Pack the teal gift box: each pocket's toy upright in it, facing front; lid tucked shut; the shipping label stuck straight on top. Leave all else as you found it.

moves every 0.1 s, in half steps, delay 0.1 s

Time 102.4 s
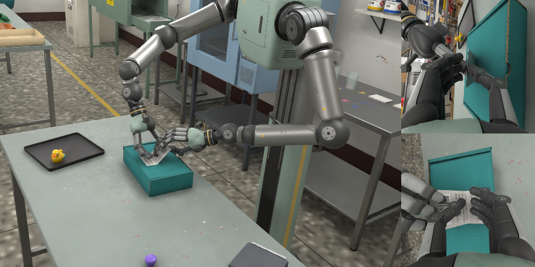C525 R471676573537581455413513453009t500486645i523512646m500512647r477510646e471593671 L485673584407535514537591521008t500508643i523482647m500482645r477482647e614627535

Rr500520506
L499500502502500494500
Rr500520506 L499502502508500486500
Rr500521506 L500504500511500481500
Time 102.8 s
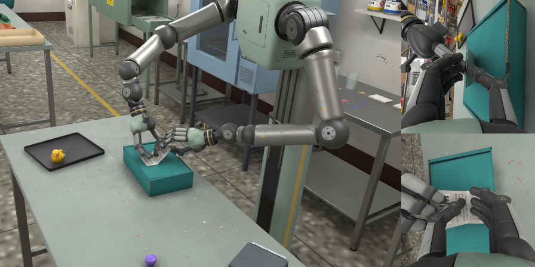C525 R471676573537581455413513453009t500486645i523512646m500512647r477510646e471593671 L485673584408536514538590522008t500508643i523482647m500482645r477482647e613627535

L498506499511500479500
L496506498511500479500
Rr500522506 L498504499511500479500
L502504501511500479500
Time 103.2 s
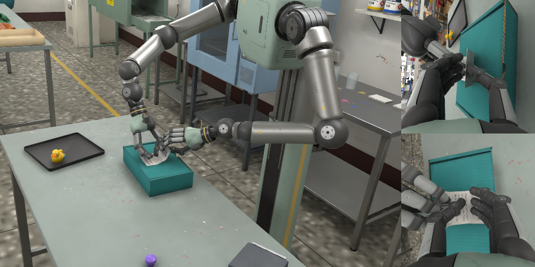C525 R471676573537581455413513453008t500486645i523512646m500512647r477510646e471593671 L484675584414548518551581529008t500508643i523482647m500482645r477482647e611626531

L506502502511500481500
Rr500523506 L510500507508500486500
L516496509505500493500
L526494515500500500500
